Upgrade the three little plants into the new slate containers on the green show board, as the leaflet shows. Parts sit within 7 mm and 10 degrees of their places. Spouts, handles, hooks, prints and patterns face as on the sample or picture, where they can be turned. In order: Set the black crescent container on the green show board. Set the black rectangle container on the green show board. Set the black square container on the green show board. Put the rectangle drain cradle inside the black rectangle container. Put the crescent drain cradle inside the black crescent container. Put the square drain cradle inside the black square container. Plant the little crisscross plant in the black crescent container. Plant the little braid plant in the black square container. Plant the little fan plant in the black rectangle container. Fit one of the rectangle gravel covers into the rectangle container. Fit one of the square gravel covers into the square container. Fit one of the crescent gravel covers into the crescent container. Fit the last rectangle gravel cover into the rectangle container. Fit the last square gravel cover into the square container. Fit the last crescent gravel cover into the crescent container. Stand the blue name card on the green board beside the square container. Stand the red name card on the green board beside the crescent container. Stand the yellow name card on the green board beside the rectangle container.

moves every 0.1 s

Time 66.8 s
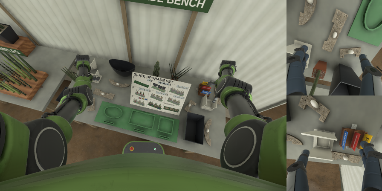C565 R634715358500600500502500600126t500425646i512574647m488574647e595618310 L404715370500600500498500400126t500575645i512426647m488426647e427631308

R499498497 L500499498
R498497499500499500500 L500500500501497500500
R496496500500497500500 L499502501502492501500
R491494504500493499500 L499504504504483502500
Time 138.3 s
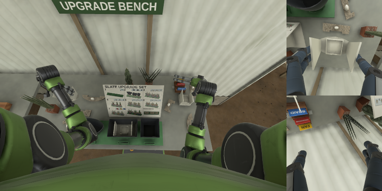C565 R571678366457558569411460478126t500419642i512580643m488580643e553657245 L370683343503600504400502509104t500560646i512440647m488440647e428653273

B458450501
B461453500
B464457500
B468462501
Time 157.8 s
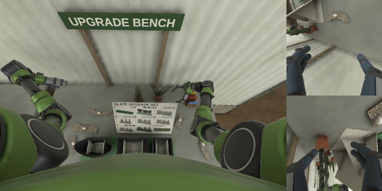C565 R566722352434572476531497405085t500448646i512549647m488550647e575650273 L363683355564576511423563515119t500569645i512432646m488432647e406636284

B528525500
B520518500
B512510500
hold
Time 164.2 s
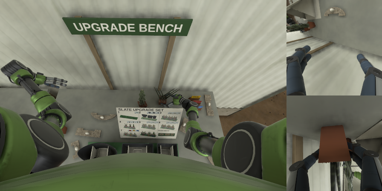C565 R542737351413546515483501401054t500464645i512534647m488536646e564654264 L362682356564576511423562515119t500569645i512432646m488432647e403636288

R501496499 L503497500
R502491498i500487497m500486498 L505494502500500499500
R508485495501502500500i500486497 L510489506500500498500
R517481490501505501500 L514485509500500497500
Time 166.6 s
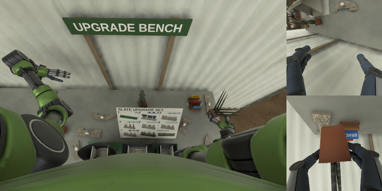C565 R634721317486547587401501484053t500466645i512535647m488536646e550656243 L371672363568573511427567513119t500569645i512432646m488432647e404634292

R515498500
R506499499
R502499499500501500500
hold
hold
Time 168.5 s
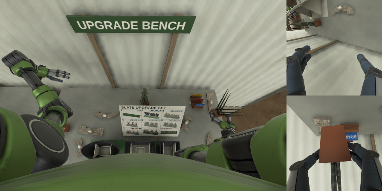C565 R635722316489548587401501487053t500466645i512535647m488536646e548656241 L370672361567573510426566513119t500569645i512432646m488432647e401634289

B462545500
B461547500
B462546499
B465542499
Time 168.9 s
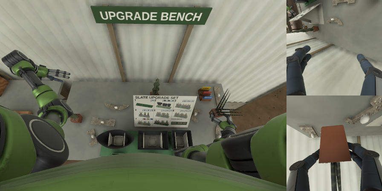C565 R637721318490548587401502487053t500466645i512535647m488537646e550657243 L372672363568572511427567513119t500569645i512432646m488432647e403634291

B471535500
B479526500
B487515500
hold
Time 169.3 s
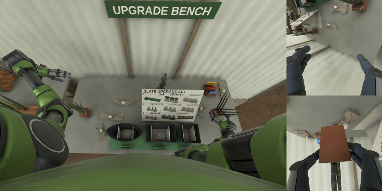C565 R638721318490548587401502488053t500466645i512535647m488537646e553657245 L373673364568572511427567513119t500569645i512432646m488432647e407634294

hold
hold
hold
hold
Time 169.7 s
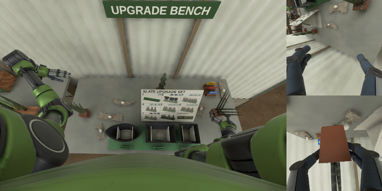C565 R636722317490548587401501487053t500466645i512535647m488537646e550656243 L371672363568573511427567513119t500569645i512432646m488432647e404634292

hold
hold
hold
hold
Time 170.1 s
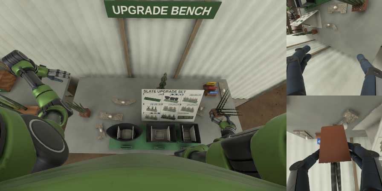C565 R637721318490548587401502487053t500466645i512535647m488537646e552656244 L372673363568572511427567513119t500569645i512432646m488432647e405634292

hold
hold
hold
R502500497500501500500
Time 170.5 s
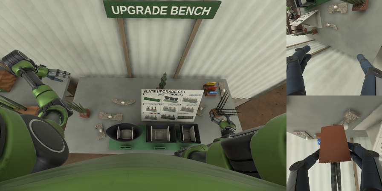C565 R636721317490548587401502487053t500466645i512535647m488537646e551656243 L371672363568573511427567513119t500569645i512432646m488432647e404634292

R504503495501503500500
R508507493501506501500
R511511491501508501500
R513515489500510501500
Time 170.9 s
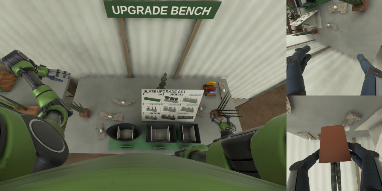C565 R639723316494547588400501493053t500466645i512535647m488537646e552656244 L371673363568573511427567513119t500569645i512432646m488432647e405634292

R513518489500510501500
R510518492500507501500t500516497m500485497
R506514495
R502508498
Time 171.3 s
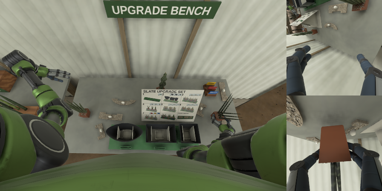C565 R642729313501547588400500501053t500466645i512535647m488536646e554657245 L371672363568573511427567513119t500569645i512432646m488432647e404634292

hold
R500501499
hold
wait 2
R500501499
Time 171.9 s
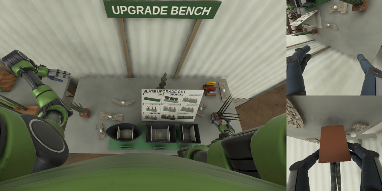C565 R642730313502547588400500502053t500465645i512534647m488536646e555657245 L371672363568573511427567513119t500569645i512432646m488432647e404634292

R500503499501500500500
R500506499
R500509499502500499500
R500509499
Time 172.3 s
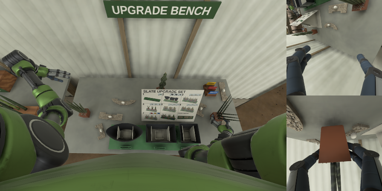C565 R642733313502546589400500502053t500465645i512534647m488536646e556657245 L371672363568573511427567513119t500569645i512432646m488432647e404634292

R500510499
R500509499
R500508499
R500506499
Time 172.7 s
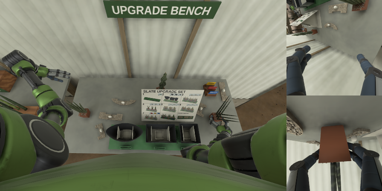C565 R642736313502545589400501502053t500465645i512534647m488536646e558657246 L371672363568573511427567513119t500569645i512432646m488432647e404634292

R501504499
hold
hold
R500500499
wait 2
Rt500509499i500494499m500493499
R500499499t500501500i500500501m500500501 L501498499
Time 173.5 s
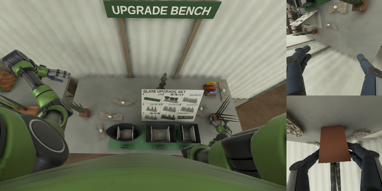C565 R642737313502545589400501502054t500465645i512535647m488536646e560657246 L371672363568573511427567513119t500569645i512432646m488432647e404634292

R500498496t500499500i500502500m500502500 L500498499
R500497491t500497500i500503500m500503500 L500498499500500499500
R500494482t500496500i500503500m500503500
R501491473t500491500i500507500m500507500
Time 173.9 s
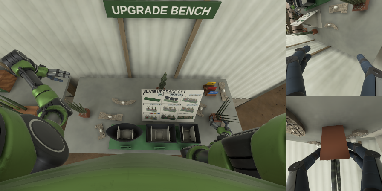C565 R642735310502545589400501502061t500461646i512538647m488540647e558657246 L371672363569572511427567513119t500569645i512432646m488432647e404634292

R503487462499498499500t500484500i500515500m500515500
R506484457498493498500t500478500i500522500m500521500
R512483465496483495500t500482500i500519500m500517500
R519484479493474493500i500512499
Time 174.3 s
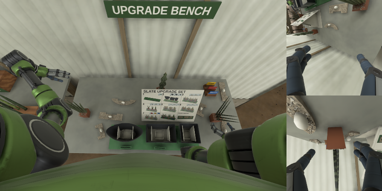C565 R645730298494548588401505491104t500439646i512560647m488560647e557657245 L371672363569572511427568513119t500569645i512432646m488432647e404634292

R524486491491467492500
R526486496490464492500
R525486499489463493500
R524485500489463493500
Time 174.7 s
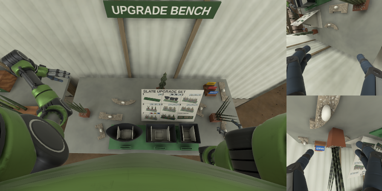C565 R651726296465560572414510451109t500437646i512563647m488562647e577654245 L371672363569572511427567513119t500569645i512432646m488432647e404634292

R522484501488463493500
R521484500489465493500
R517486500491471494500
R512489500493479495500
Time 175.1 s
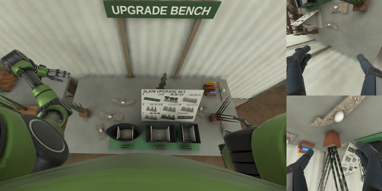C565 R657721296447570547440508421109t500437646i512563647m488562647e597647248 L371672363569572511427567513119t500569645i512432646m488432647e404634292

R507493500496488497500
hold
hold
hold
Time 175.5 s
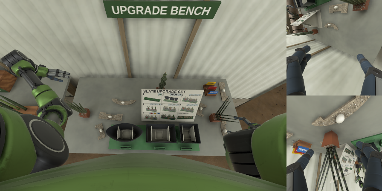C565 R659720296445573541446507416109t500437646i512563647m488562647e602644250 L371672363569572511427567513119t500569645i512432646m488432647e404634292

hold
hold
L499500499
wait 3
B500499500
B500491500
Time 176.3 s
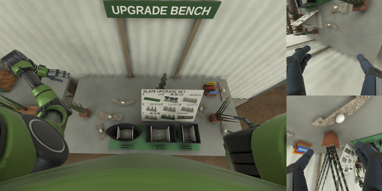C565 R659720296445573542445507416109t500437646i512563647m488562647e602645250 L371672363569572511427567513119t500569645i512432646m488432647e404634292

B499477501
B498463501
R506504499 B498458501
B499462500
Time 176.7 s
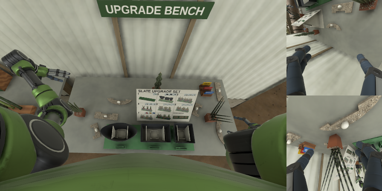C565 R661719296446573542445507416109t500437646i512563647m488562647e608644249 L373673363569572511428568513119t500569645i512432646m488432647e410634292

B499474500
B499489500
R490494500500499499500
hold
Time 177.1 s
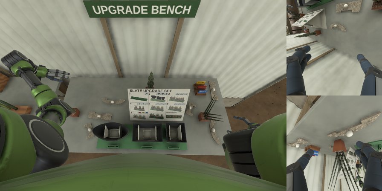C565 R656722296444572541446506416109t500437646i512563647m488562647e595645250 L368671363568573511427567513119t500569645i512432646m488432647e398633293

hold
hold
hold
hold
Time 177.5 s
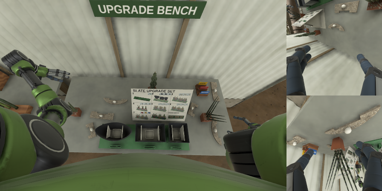C565 R660720296445573541446507416109t500437646i512563647m488562647e605644250 L372673363569572511428568513119t500569645i512432646m488432647e406634292

hold
R498498499
hold
hold
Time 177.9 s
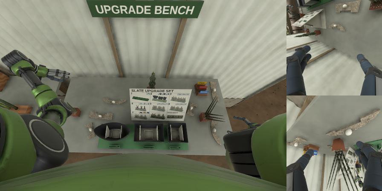C565 R658720296445573541446507416109t500437646i512563647m488562647e602644250 L371672363569572511427567513119t500569645i512432646m488432647e403634292

hold
R499500501500498500500
R497499504499495501500
R491497510499489502500
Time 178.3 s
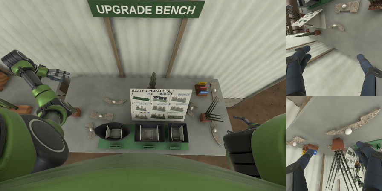C565 R658720297444573540448506415109t500437646i512563647m488562647e603644250 L371672363569572511427567513119t500569645i512432646m488432647e404634292

R486494516498484502500
R479492524497478502500
R473491530496473503500
R468490533496469503500
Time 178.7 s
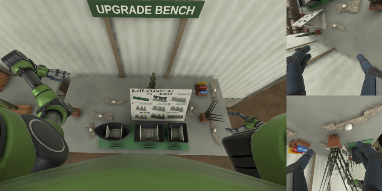C565 R652718304435572523469502405109t500437646i512563647m488562647e607641257 L371672363569572511427567513119t500569645i512432646m488432647e404634292

R466490534496468504500
R465492530496471503500
R467495524497476503500
R472499514498485502500
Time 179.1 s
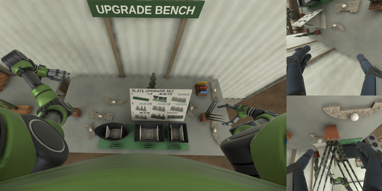C565 R640716313429570496503497400109t500437646i512563647m488562647e610636268 L371672363569572511427567513119t500569645i512432646m488432647e403634292

R480501506
R488501501
hold
hold
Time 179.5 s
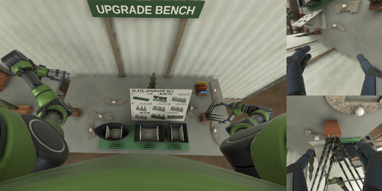C565 R635716315428569491509496401109t500437646i512563647m488562647e607638269 L371672363569572511427567513119t500569645i512432646m488432647e404634292

R500500499
hold
hold
R497501499
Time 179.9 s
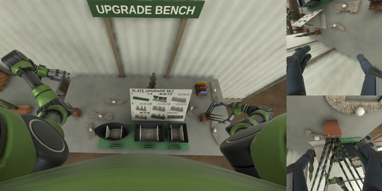C565 R635716315428569491509496400109t500437646i512563647m488562647e607638269 L371672363569572511427567513119t500569645i512432646m488432647e404634292

R492502498
R485505497501501500500
R479508497
R477509497
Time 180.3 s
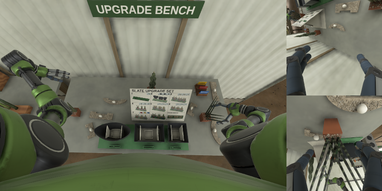C565 R631718315428569492508497400109t500437646i512563647m488562647e602641268 L371672363569572511427567513119t500569645i512432646m488432647e403634292

R478508498
R481506499
R484505499
R489504500
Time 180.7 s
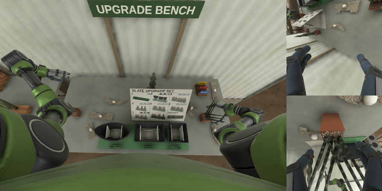C565 R625720315428569492508497400109t500437646i512563647m488562647e596645266 L371672363569572511427567513119t500569645i512432646m488432647e404634292

R492503499
hold
hold
hold
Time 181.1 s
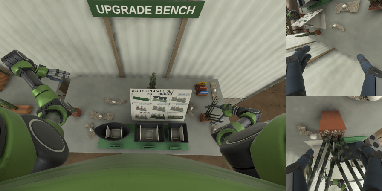C565 R622721315428569492508497400109t500437646i512563647m488562647e594646265 L371672363569572511427567513119t500569645i512432646m488432647e404634292

hold
Rt500504500i500495500m500496500
hold
Rt500504500i500495500m500496500
Rt500504500i500495500m500496500
Rt500504500i500495500m500496500
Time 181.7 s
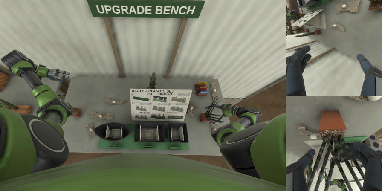C565 R622721315428569492508497400097t500442646i512556647m488557647e594646265 L371672363569572511427567513119t500569645i512432646m488432647e404634292

Rt500504500i500495500m500496500
Rt500504500i500495500m500496500
Rt500504500i500495500m500496500
Rt500504500i500495500m500496500
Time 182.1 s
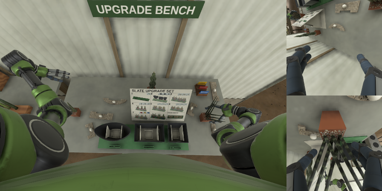C565 R622721315428569492508497400089t500446646i512551646m488553647e594646265 L371672363569572511427567513119t500569645i512432646m488432647e404634292

Rt500504500i500495500m500496500
Rt500504500i500495500m500496500
Rt500504500i500495500m500495500
Rt500504500i500495500m500495500
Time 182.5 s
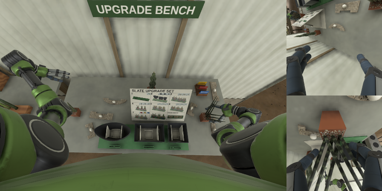C565 R622721315428569492508497400079t500451646i512545646m488548647e594646265 L371672363569572511427567513119t500569645i512432646m488432647e404634292

Rt500504500i500495500m500495500
Rt500505500i500495500m500495500
Rt500499500i500495500m500495500
Rt500501500i500499500m500499500
Rt500505500i500497500m500498500
Rt500510500i500495500m500496500
Rt500512499i500492500m500494500
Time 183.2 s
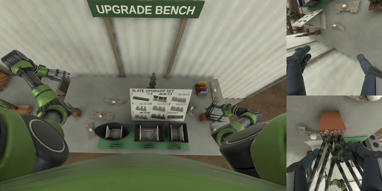C565 R622721315428569492508497400071t500455646i512541647m488543647e594646265 L371672363569572511427567513119t500569645i512432646m488432647e404634292

R500497499t500510499i500492499m500493499 L499498499499501498500
R500494499t500510499i500490499m500492499 L496495500498502495500
R498487499 L495493500498502493500
R494478499500499500500t500510499m500493500
